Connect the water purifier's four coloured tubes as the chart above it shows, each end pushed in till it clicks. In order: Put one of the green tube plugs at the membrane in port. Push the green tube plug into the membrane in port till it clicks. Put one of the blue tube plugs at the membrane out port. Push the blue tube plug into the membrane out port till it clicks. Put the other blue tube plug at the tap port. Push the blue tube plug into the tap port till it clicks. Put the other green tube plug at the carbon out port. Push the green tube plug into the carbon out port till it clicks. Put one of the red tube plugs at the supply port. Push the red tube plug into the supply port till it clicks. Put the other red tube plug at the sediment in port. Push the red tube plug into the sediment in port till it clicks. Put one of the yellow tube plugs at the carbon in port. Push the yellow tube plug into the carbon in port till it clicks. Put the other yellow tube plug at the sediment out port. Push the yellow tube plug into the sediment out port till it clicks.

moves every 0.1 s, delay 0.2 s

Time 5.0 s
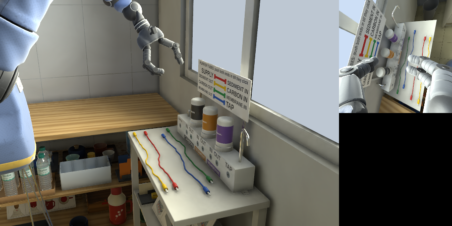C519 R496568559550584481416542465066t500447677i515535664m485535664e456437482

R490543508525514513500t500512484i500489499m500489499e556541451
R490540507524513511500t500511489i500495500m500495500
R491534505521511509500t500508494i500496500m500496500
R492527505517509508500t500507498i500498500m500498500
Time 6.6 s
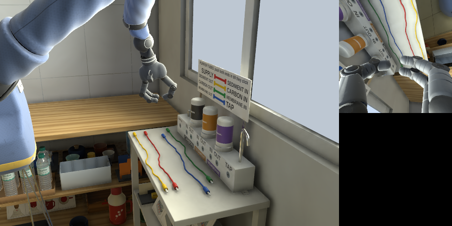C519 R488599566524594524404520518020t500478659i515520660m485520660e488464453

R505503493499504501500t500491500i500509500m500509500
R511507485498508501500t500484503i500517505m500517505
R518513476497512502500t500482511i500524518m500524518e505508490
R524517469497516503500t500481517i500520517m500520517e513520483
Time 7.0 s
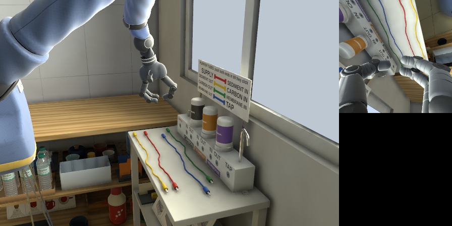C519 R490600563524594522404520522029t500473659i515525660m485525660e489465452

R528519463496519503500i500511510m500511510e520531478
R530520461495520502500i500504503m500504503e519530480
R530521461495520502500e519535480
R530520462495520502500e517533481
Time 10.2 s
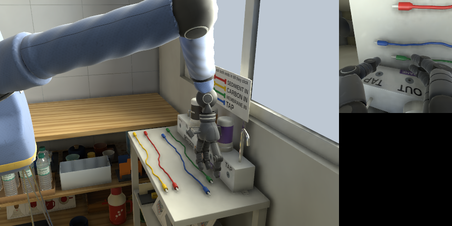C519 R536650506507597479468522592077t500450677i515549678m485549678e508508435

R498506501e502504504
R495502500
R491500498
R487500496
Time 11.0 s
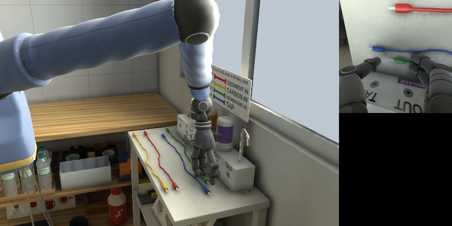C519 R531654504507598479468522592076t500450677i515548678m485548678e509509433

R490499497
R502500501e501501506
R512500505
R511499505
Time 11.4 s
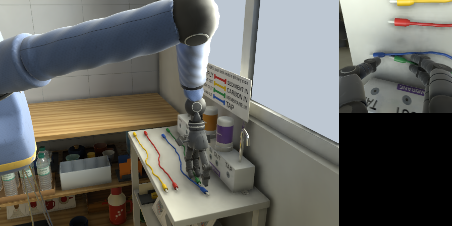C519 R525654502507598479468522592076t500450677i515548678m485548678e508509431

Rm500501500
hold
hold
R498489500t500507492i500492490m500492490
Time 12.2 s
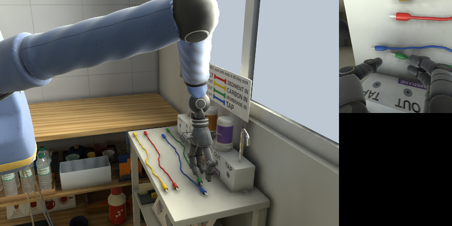C519 R529650503507598479469522593060t500457670i515540670m485540670e508507431

R497490499504531498500i500491499m500490499e499507483
R496492500504532498500t500502500i500495500m500495500e499509482
R495495500504532498500t500503500i500495500m500495500e499510481
R497499502505532498500t500506500i500495500m500496500e500514484
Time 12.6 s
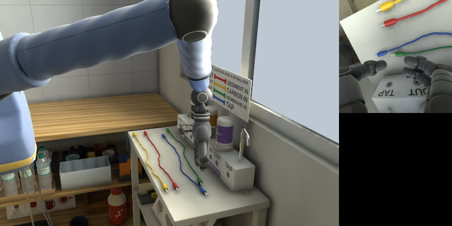C519 R528645503502599483509517598036t500468658i515527660m485527660e507507425

R500503503505532498500t500506500
R501506504505531498500
R502506503505531498500t500504500e500516487
R502505504505532498500t500499500e499513486
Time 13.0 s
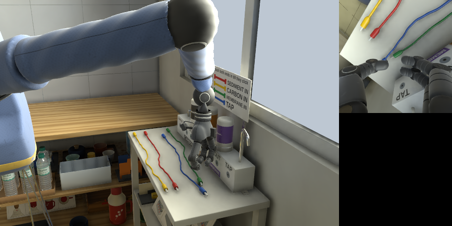C519 R527645504499599490555509583026t500473658i515521660m485522660e506512418

R501504503504531498500t500502499i500497499m500497499e499514485
R500503502504525498500t500502500i500500499m500499500e499513487
R500502503503518498500t500503499i500498499m500498499
R500501501502509499500t500501500i500501500m500501500
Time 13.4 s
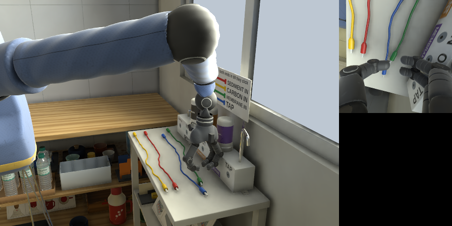C519 R528648505498600497588503548023t500475658i515520660m485520660e506517412

Ri500501501
Rt500500501
Rm500501501
hold
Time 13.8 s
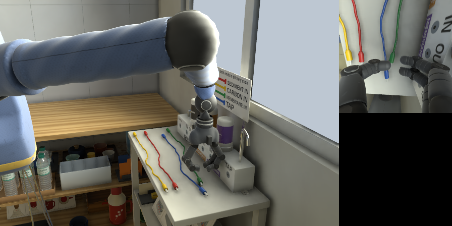C519 R529649506500600500595500533020t500478658i515520660m485520660e506520409

hold
hold
R498498500
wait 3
R497498506500504500500
R494499513500508500500
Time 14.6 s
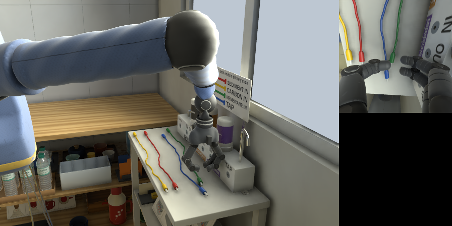C519 R528649506500600500594500533020t500478659i515520660m485521660e505520409

R491501519499512500500
R491503521499513500500
R493511515500508500500e505506514
R496519508501503500500i500501500
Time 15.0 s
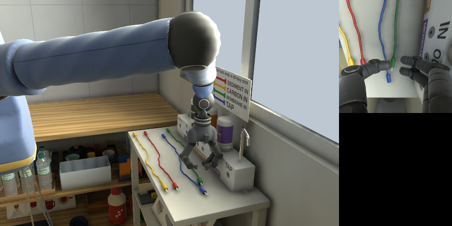C519 R526649512500600500598500520020t500478659i515520660m485521660e508521415

R499522503
R500517501i500502500e504521503
R500512500e503522499
R501508500i500503500e502519499
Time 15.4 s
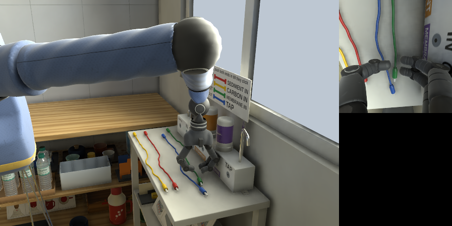C519 R525656515501600501599499514020t500478659i515519660m485521660e509524418

R501504497
R501500493i500504501
R502499488
R503498485
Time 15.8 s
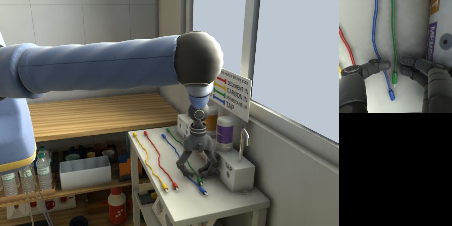C519 R525661515501600501599499515020t500478659i515519660m485521660e510531416

R502498484
R501498486
R501498489i500499500
R500498493
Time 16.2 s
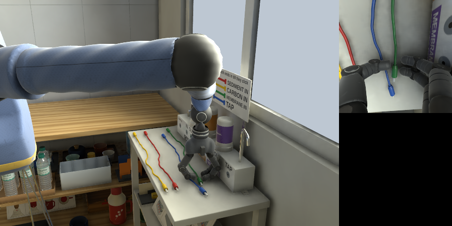C519 R526661509500600501599500515021t500478659i515522660m485521660e508531411

R499500496
R499502499
hold
hold
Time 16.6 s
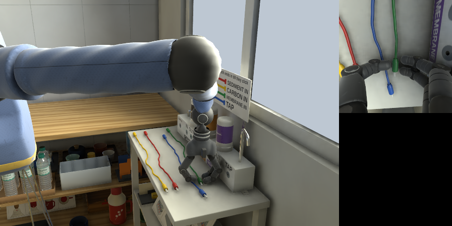C519 R526661505500600501599500515021t500478659i515521660m485521660e507532407

R500499500t500504500i500495500m500495500
R499498500t500505500
Ri500495500m500494500
R499498501t500504500i500495500m500494500
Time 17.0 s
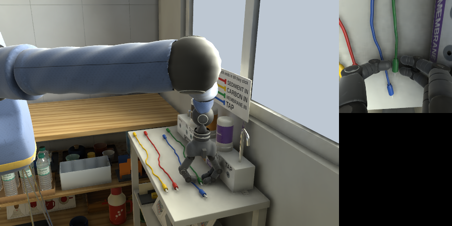C519 R526661505499600500599501515017t500479658i515519660m485519661e507532407

Rt500498500i500495500m500499500
Ri500495500
Rt500502499i500498499m500497499
Rt500508497i500496497m500493497
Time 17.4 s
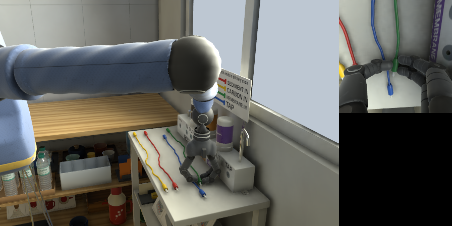C519 R526661505500600500599500515011t500481659i515514661m485515661e507532407

Rt500510496i500495496m500491496
Ri500494496
R499497500500498500500t500509495i500493496m500492496
R499494500500495500500m500492496e500496502
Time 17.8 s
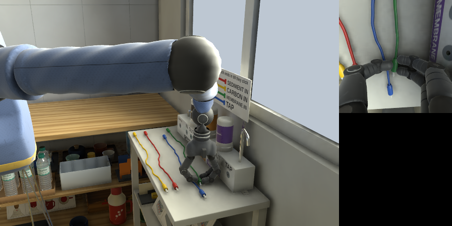C519 R526661505500600500599500515008t500483658i515513660m485513660e507532407

R499490500500491500500t500510495
R499488501500489500500i500492496m500491496
R499486500500486500500
R499483501500483499500t500510494
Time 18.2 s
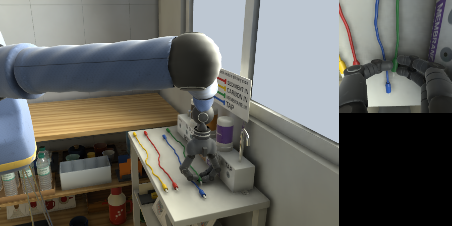C519 R526659505500600500597500522007t500483658i515513660m485513660e507530407

R498480502500480499500t500511494i500491495m500490495e498489501
R497479502499477500500t500512493i500490494e498486502
R496478504499476500500e498485502
R495479506500477500500e499488505
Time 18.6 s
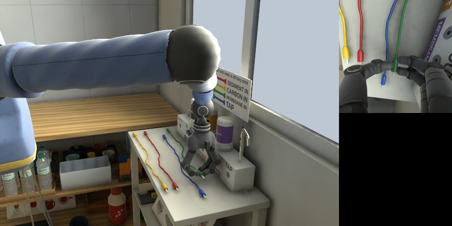C519 R526653505500600501589500546007t500483659i515513660m485512660e506525407

R493481510500477500500e500489507
R491485513500476501500e501489509
R488489516500476500500
R487493517500477500500
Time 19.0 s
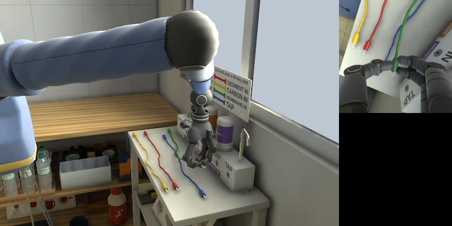C519 R524644508500600500567500574007t500483659i515513660m485512660e505519409

R488497517500477500500
R488500517500476500500
R488501518500476500500e504497519
R489503519500477500500e504496521
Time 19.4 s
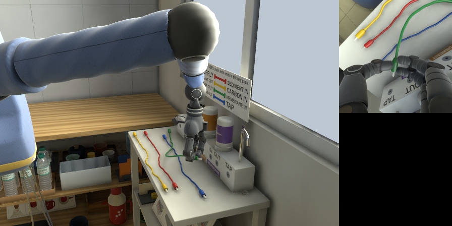C519 R519642516500600500531500595007t500483659i515513660m485512660e507515417

R493506518500477500500
R497509516500477500500
R503511511500477500500
R509511508501479500500
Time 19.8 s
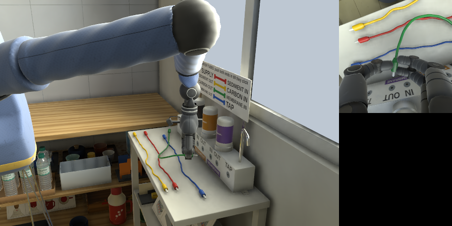C519 R516644523500600500500500600007t500483659i515513660m485512660e508514424

R512509505501484500500e502503508
R513507504500488500500
R513503506500493499500
R512501505
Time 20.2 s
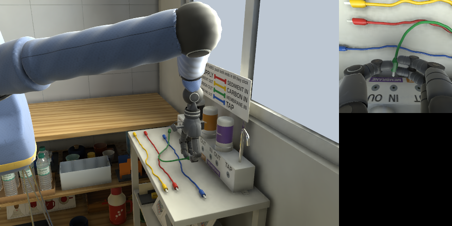C519 R520649527499600500467500595007t500483659i515513660m485512660e510515431

R507499503
hold
hold
hold
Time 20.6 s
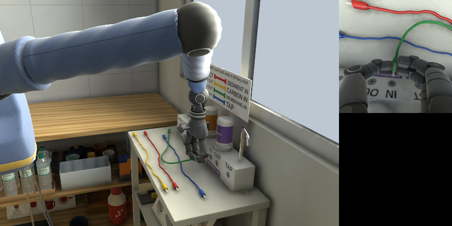C519 R525650529500600500464500593007t500483659i515513660m485512660e510516432

R506500502
R512501503
R512500503
R509499503
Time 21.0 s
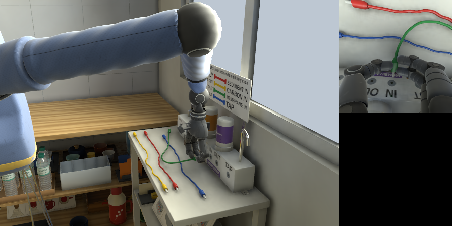C519 R527651529500600500464500593007t500483659i515513660m485512660e511516433

R507498503
R506498503
hold
R501499501
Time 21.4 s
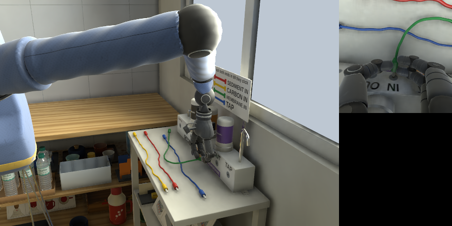C519 R531651530500600500464500593007t500483659i515513660m485512660e511517434

hold
hold
R502499501t500514492i500488494m500488494
R504499502t500516490i500487492m500486492
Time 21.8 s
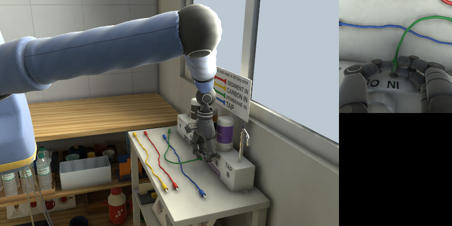C519 R532651530500600500464500593007t500483658i515513660m485513660e511517435

R505499502i500486492
R504498502e500499503
hold
hold
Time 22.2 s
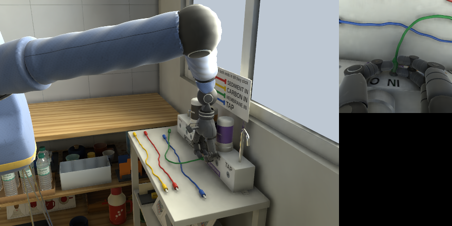C519 R533651531500600500464500593007t500483658i515513661m485513660e511517436

R501499501
hold
Rt500512493i500489494m500489495
R500499500t500504498i500496498m500496498
R499499500t500499500i500501500m500501500
R496499499t500498500i500502500m500502500
R493499498t500496500i500504500m500503500
R491499498t500496500i500505500m500504500
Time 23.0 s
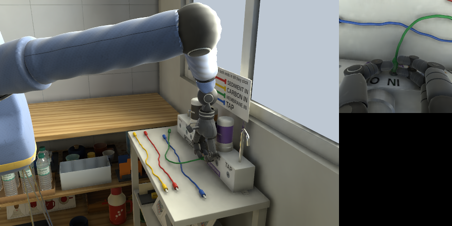C519 R533651531500600500464500593008t500483659i515513661m485513660e511516436

R491499498t500496500
Rt500499500i500504500m500503500
Rt500501500i500502500
hold
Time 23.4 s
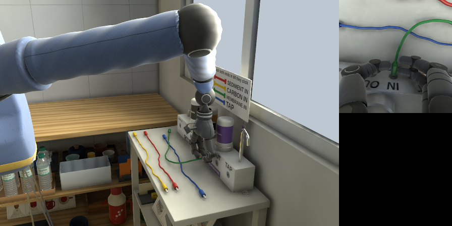C519 R531651530500600500464500593017t500478659i515517661m485517660e511517435

hold
R498498500
Rt500505500i500495499m500495500
Ri500494499
Rt500505500m500495500
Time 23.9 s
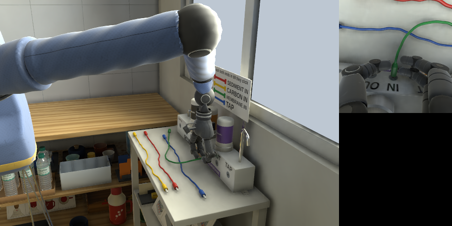C519 R530651530500600500464500593018t500479659i515519661m485519660e511517434

Rt500501500i500495500m500494500
Rt500498500i500495501m500500499
Ri500495500m500500499
Ri500495500
